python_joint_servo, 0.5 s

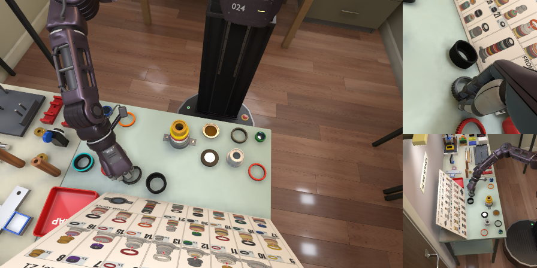R joints 80 54 -109 77 117 -30 -41, 552 -255 15, 0 0 -100, 71 71 0, 1, tips 13 29 106, 21 43 106, 6 43 106, -8 34 55, -18 33 50. Torso joints 669. Base. Camera 712 -69 621, -46 0 -89, -16 98 8
arm.servo_j([1.399, 0.946, -1.907, 1.341, 2.038, -0.517, -0.715])
arm.gripper.move(0.001)
arm.move_thumb(0.013, 0.029, 0.106)
arm.move_index(0.021, 0.043, 0.106)
arm.move_middle(0.006, 0.043, 0.106)
arm.move_ring(-0.008, 0.034, 0.055)
arm.move_little(-0.018, 0.033, 0.050)
torso.move(0.669)
base.move(0.000, 0.000, 0.000)

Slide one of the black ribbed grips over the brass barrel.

arm.servo_j([1.456, 0.972, -1.933, 1.408, 1.988, -0.526, -0.637])
arm.gripper.move(0.000)
arm.move_thumb(0.014, 0.047, 0.100)
arm.move_index(0.018, 0.035, 0.103)
arm.move_middle(0.005, 0.035, 0.101)
arm.move_ring(-0.008, 0.034, 0.051)
arm.move_little(-0.017, 0.033, 0.046)
